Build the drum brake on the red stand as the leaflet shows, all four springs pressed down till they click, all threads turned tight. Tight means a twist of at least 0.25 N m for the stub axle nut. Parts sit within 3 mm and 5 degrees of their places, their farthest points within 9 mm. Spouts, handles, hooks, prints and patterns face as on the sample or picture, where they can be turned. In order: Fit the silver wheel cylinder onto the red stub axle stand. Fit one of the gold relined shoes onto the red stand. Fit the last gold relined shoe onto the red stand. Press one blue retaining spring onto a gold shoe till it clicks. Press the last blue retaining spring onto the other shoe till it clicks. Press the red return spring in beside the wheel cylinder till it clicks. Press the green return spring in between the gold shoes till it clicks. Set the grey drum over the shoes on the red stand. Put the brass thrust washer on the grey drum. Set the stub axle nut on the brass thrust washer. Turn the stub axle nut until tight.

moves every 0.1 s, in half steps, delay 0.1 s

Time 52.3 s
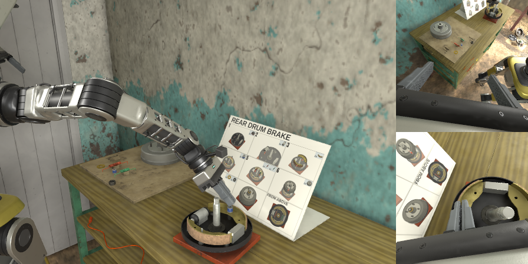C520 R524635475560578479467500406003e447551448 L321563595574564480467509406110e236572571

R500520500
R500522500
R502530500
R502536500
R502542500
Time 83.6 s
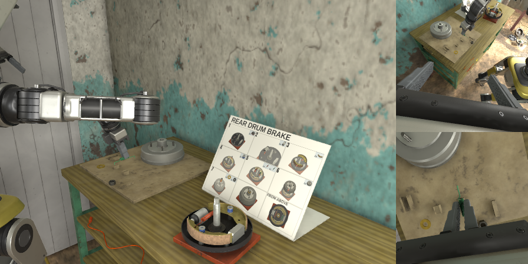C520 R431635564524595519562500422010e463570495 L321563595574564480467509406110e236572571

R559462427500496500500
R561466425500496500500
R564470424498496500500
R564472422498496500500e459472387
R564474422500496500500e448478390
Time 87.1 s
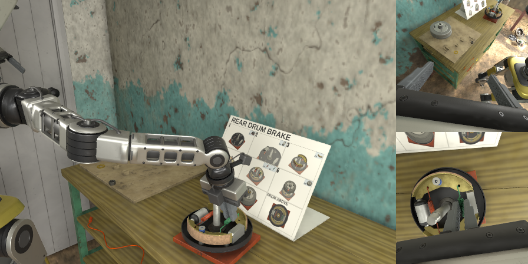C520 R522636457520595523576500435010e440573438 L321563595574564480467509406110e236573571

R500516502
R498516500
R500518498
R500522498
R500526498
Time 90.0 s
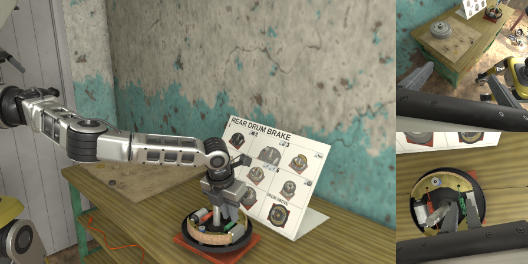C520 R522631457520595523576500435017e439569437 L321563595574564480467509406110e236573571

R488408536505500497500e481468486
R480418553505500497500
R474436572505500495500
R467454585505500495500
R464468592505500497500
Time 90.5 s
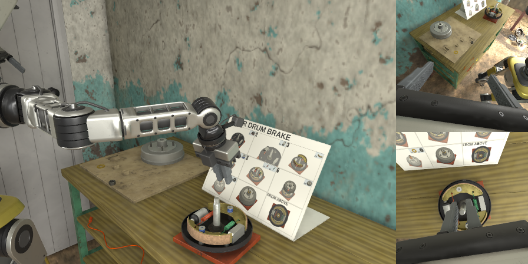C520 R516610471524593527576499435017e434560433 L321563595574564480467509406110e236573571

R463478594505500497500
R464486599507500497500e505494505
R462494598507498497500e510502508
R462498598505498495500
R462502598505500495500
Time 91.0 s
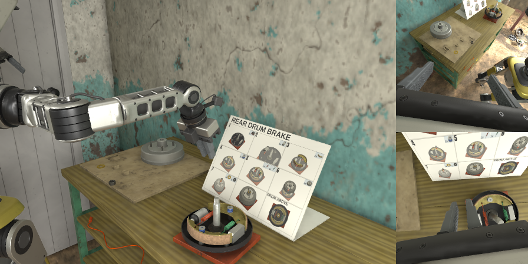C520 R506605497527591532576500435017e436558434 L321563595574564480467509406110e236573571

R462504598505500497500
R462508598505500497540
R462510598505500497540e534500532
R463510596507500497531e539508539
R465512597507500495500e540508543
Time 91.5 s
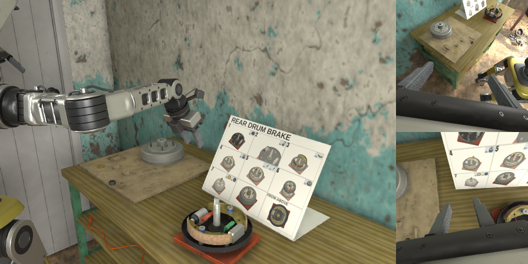C520 R495607524531588535576500435060e444556443 L321563595574564480467509406110e236573571

R463514596505500495500e543506554
R463516596505500497500e545512559
R463516596505500497500
R463518596505500495500
R463520594505500495500
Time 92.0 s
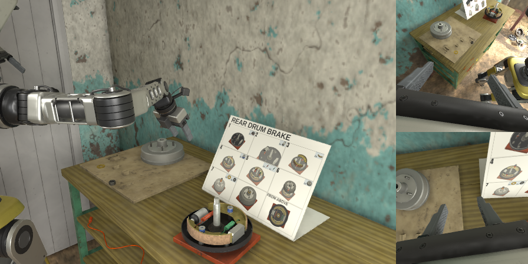C520 R484611551534585539576500435060e456560460 L321563595574564480467509406110e236573571

R463520594505500497500
R465520595505500497500
R465520595505500495500
R463522596505500495500
R463522596505500497500
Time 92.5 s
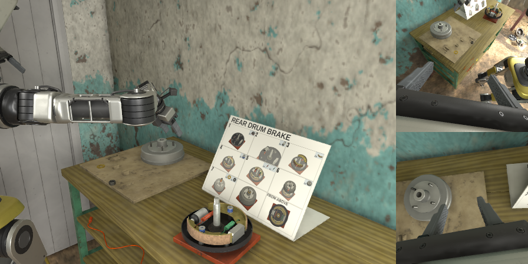C520 R474617577537582543576500435060e463567485 L321563595574564480468509406110e236573571

R463524594505500495500
R464526592505500495500
R464528588505500497500
R469526577505498497500
R477524560503498497500e485516558
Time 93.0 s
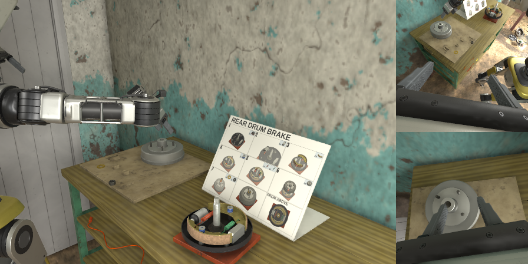C520 R464624602540579546576500435060e461576509 L321563595574564480468509406110e236573571

R486520536503500497500
R494514519
hold
R500502500
hold
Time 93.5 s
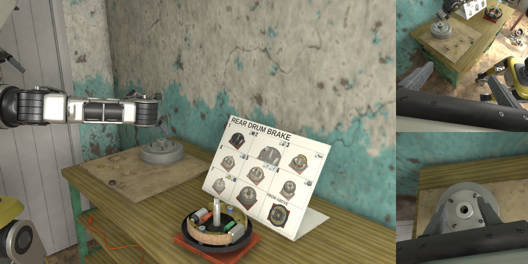C520 R461628609541578548576500435060e459578514 L321563595574564480467509406110e236573571

hold
R498524500
R498548500
R500552500
R500542500
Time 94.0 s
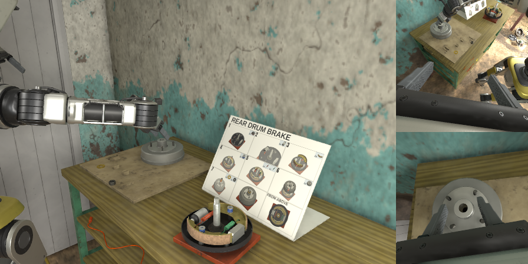C520 R461636609541578548576500435060e458580515 L321563595574564480467509406110e236573571

R500528500
R500518498
R500510500
hold
R500502500
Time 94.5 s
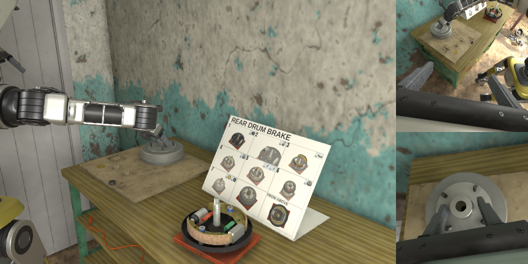C520 R461640609541578548576500435060e458582515 L321563595574564480467509406110e236573571

R500500500500500500460
R500500500500500500460
R500500500500500500460
R500500498500500500490
R500498498500500500490
R500492500500500500490
R500482500
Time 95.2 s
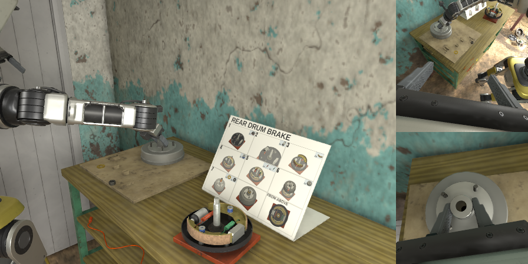C520 R461641609541578548576500435041e458582515 L322563595574564480467509406110e236573571

R500468500
R500452500
R500438500
R497432503
R494428501
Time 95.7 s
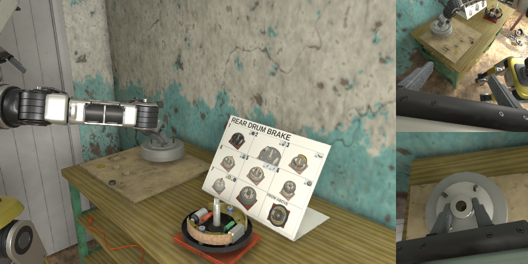C520 R461634609540579546576499435041e459580514 L322563595574564480467509406110e236573571

R494444499
R496460501
hold
hold
R496476499
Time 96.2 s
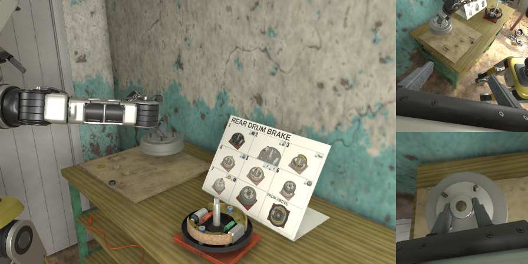C520 R461630609540579546576499435041e459579514 L322563596574564480467509406110e236573571

hold
R496476499505500497500
R497472497505502497500
R497464495505504497500
R504454482505508497500
R512446464505514497500
R521446441505520497500
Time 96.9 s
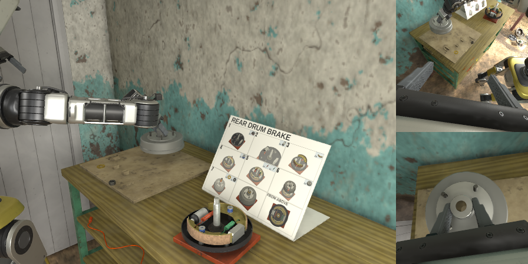C520 R462627606543578545573499432041e460577511 L322563596574564480467508406110e236573571

R524450427505522497500
R526456420505524497500
R528460418503526497500
R528460418503526497500
R528462416503524497500
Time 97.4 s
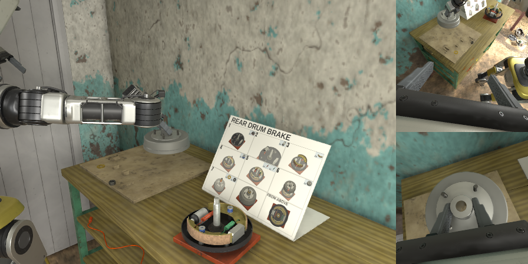C520 R470620586552578534556499417041e463572497 L322563595574564480467509406110e236573571

R527464414503524497500
R527464414503526497500
R527464416503526497500
R528466416503526495500
R527468414501526494500
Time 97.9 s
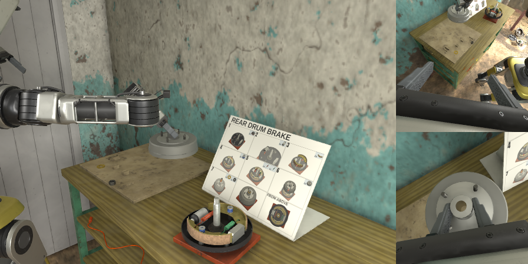C520 R478615564558578522535500406041e462565480 L322563595574564480467509406110e236573571

R527468414501524496500e486484440
R525468415501524496500e482486443
R525468415503526497500
R525468415501526496500
R524468417501524496500
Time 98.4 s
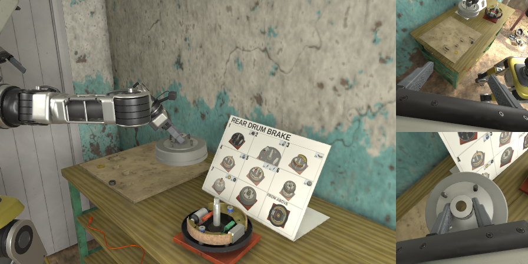C520 R487612541562578507512500401041e457560463 L322563595574564480467509406110e236573571

R524468417501524496500
R522468417501524494500
R523470415499526494500
R522470417499524496500
R524470417501524496500
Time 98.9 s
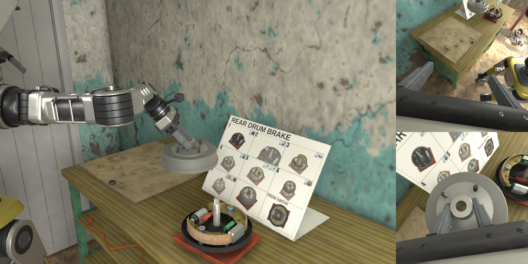C520 R495608518563577492488500401041e449556449 L322563595574564480467509406110e236573571

R522470417501526496500e469492465
R522470417499526496500e470496467
R522470419499524496500e471496471
R522470417499524496500
R520472416499524496500
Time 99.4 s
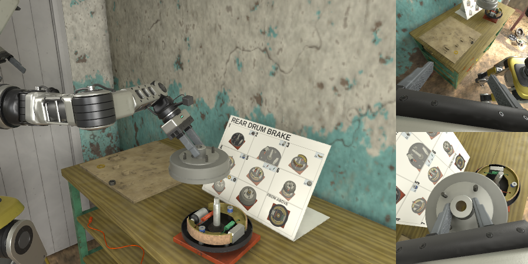C520 R503605495559577478465500406041e441554440 L322563595574564480467509406110e236573571

R522472419499524496500
R522472419499524496500
R519472424499524496500
R515474432499522496500
R512476445499518496500
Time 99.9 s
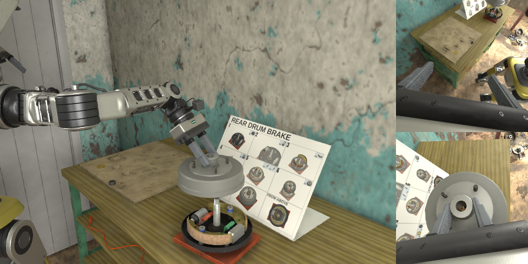C520 R511603472553577465444500417041e435552435 L322563595574564480467509406110e236573571

R509476457497514495500e495504495
R504480470499508496500e497502497
R501484484499504496500
R497484495
R495482503498502498500
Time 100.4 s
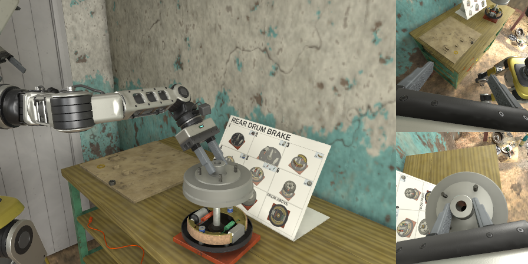C520 R514603462550577460437501423041e434553434 L322563595574564480467509406110e236573571

hold
R493480503497500495500
hold
hold
R493490503497500497500
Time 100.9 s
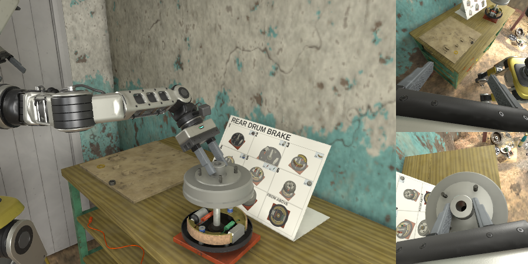C520 R514603462549577460436501423041e434553435 L322563595574564480467509406110e236573571

R489500502
R489504502
R493502503
R496504501
R495508503
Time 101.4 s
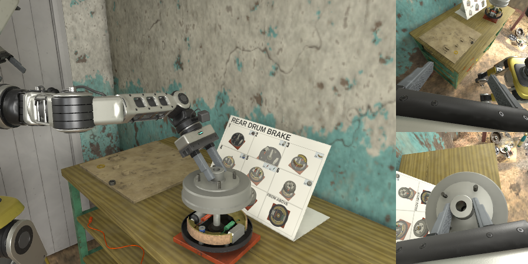C520 R513608462549577459436500423041e435554435 L322563595574564480467509406110e236573571

R493510503
R493512503
R495516503e507514504
R495520503
R495522503
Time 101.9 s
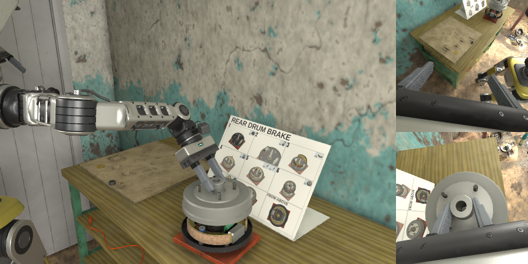C520 R513617462549577459436500423041e436557435 L322563595574564480467509406110e236573571

R496524501
R496518501
R496514501
R496510501
R495508503
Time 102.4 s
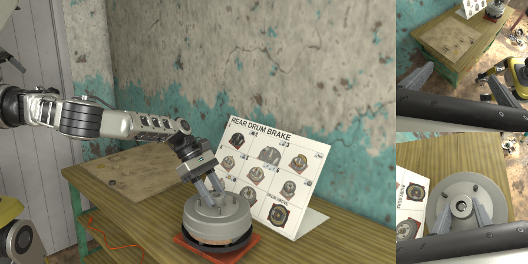C520 R513627462549577459436500423041e438559437 L322563595574564480467509406110e236573571

R496502501
R496500501
R496496501
R495492503
R496492501
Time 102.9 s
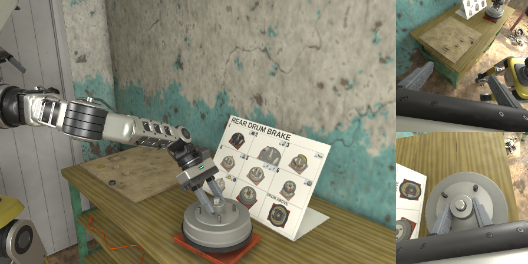C520 R513631462550577459436500423041e439560438 L322563595574564480467509406110e236573571

hold
R496494501
hold
R495486503
hold
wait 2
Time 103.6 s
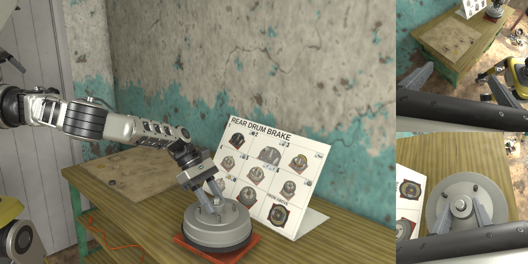C520 R513631462550577459436500423041e439560438 L322563595574564480467509406110e236573571

R493484503
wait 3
R493484503498500498516
R496496501500500500500
hold
R502502500
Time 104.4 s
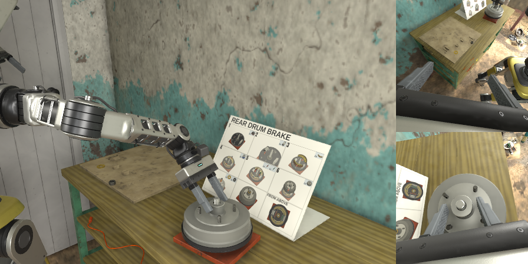C520 R512630462550576459436500423057e439559438 L321563595575564480468509406110e236573571

R504482501
R504454511498492500500
R506428528500480502500
R502424549500472502500
R493434568500470502500e496488499
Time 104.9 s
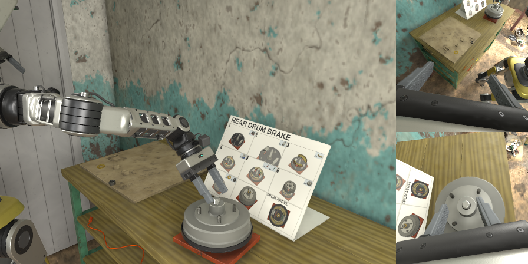C520 R514619466553577464444499417057e437555436 L321563595574564480467509406110e236573571

R482450582500470502500e505498505
R474468591500468502500
R465482593500468502500
R458490591500470502500
R454496590500470502500
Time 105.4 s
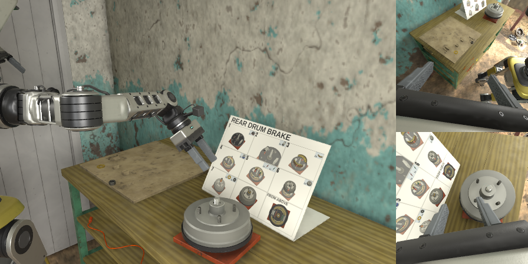C520 R507609490560577480471498404057e440554439 L321563595574564480467509406110e236573571

R452504590500468502500
R448508587500470502500e524510522
R446508587500470502500e527514526
R444512586500468502500
R441514583500468502493
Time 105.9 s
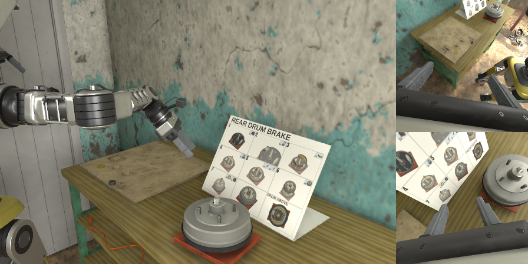C520 R492610514562578498500497400057e447556446 L321563595574564480467509406110e236573571

R439516581500470502500
R438518579499470504500
R438518579499470504500
R436520576502468502500
R434520576502468502500
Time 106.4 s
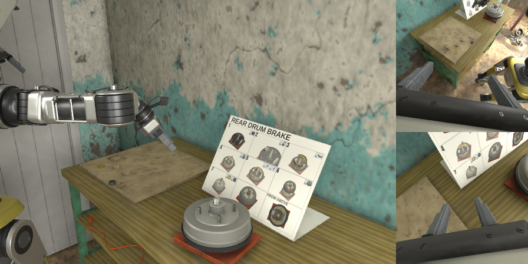C520 R475615536559580515529496404050e455559459 L321563595574564480467509406110e236573571

R430522575500470502500
R431522573500470502500
R429524571500468502500
R428524568500468502500
R426524568500470502500
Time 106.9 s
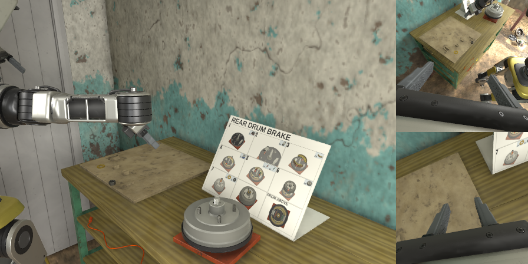C520 R456621556550581531556497417050e462565478 L321563595574564480467509406110e236573571

R426526566500470502500
R425526563500470502500
R421528561499468504500
R420528558499468504500e494524576
R419528554502470502500e490524574
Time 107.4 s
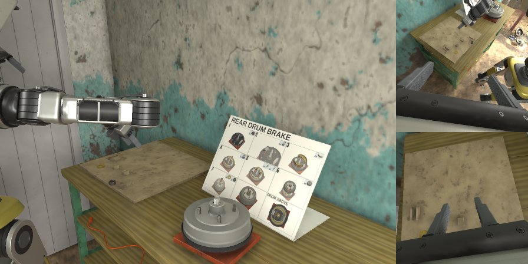C520 R434629573538582543577498437050e463574500 L321563595574564480467509406110e236573571

R417526554502470502500
R414530547500468502500
R411532540500468502500
R416530529500472502500
R424526518500476502500
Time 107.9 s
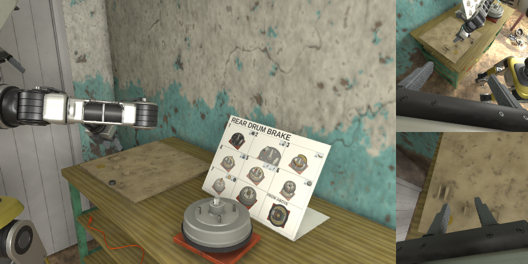C520 R411637585522583552592499462050e457583518 L321563595574564480467509406110e236573571

R443522506500480502500
R466518497500486502500
R485510495
R495504497
hold
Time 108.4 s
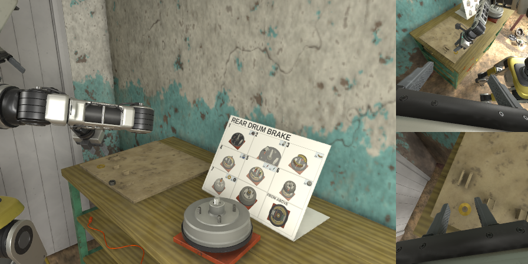C520 R400641586515583554596500474050e454586522 L321563595574564480467509406110e236573571

hold
R502504500
R502524500e500502500
R500546498
R500548500
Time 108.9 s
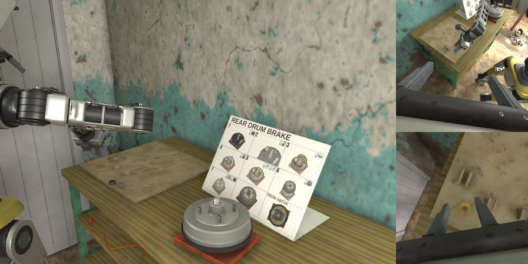C520 R400645586515583554596500474050e454588522 L321563595574564480467509406110e236573571

R500542500
R500530500
R500520498
R500510500
hold
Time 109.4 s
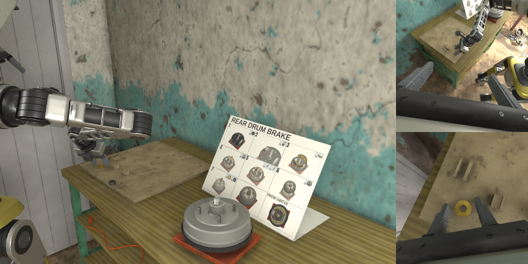C520 R400654586515583554596500473050e453591522 L321563595574564480467509406110e236573571

hold
R500502500500500500460
R500502500502500500460
R500502500500500500460
R500502500500500500490
R500494500500500500490
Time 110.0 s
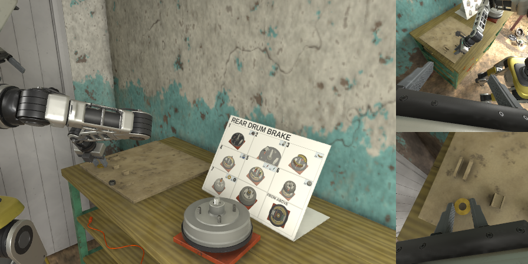C520 R400654586515583554596500474031e453591521 L321563595574564480467509406110e236573571

R500482500500500500490
R502468502
R500458500
R500456500
R500466500
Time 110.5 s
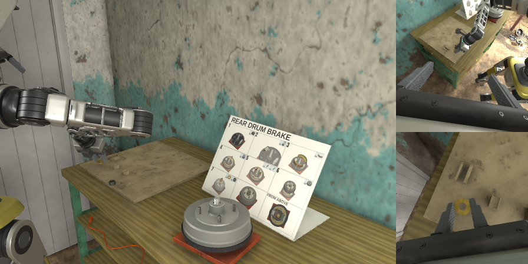C520 R400646586515583554596500474031e454588521 L321563595574564480467509406110e236573571

R500480500
hold
hold
hold
R512490503500504500500e504484501
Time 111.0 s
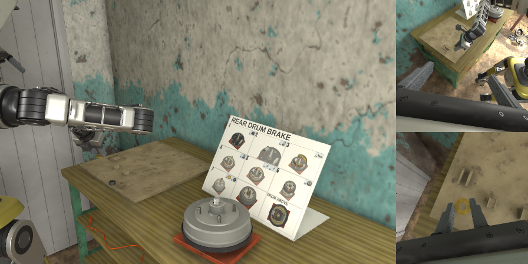C520 R400643586515583554596500474031e454587521 L321563595574564480467509406110e236573571

R528478504500512500500e507480495
R556470496500522500500
R580472483500528500500
R590474471500530500500
R591478460500532500500
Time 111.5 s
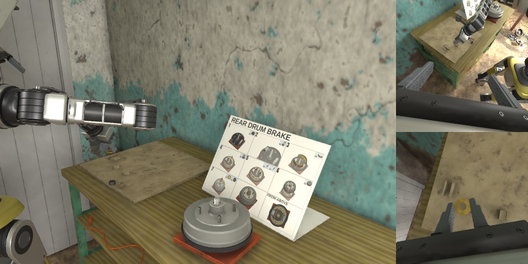C520 R416636583525583550589500455031e459580512 L321563595574564480467509406110e236573571

R586482451500532500500
R585484447498532500500
R584484445498532498500
R580486442500534498500
R579486439500532500500
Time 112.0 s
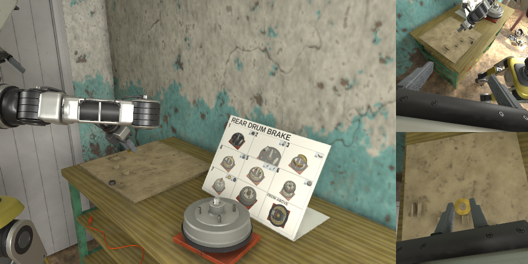C520 R440631569540583540571500430031e463572492 L321563595574564480467509406110e236573571

R577486437500532500500
R574488434500532500500
R574488432500532500500
R573488430500532500500e482472431
R571488429500532500500e480476434
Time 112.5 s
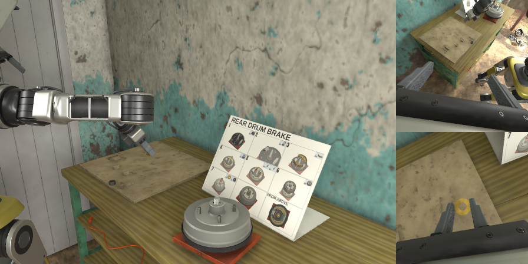C520 R461628551549583527547500412031e461563472 L321563595574564480467509406110e236573571

R569488429498532500500e478480440
R567488427498532500500e476476442
R566488424500532500500
R566488424500532500500
R564488424500532500500
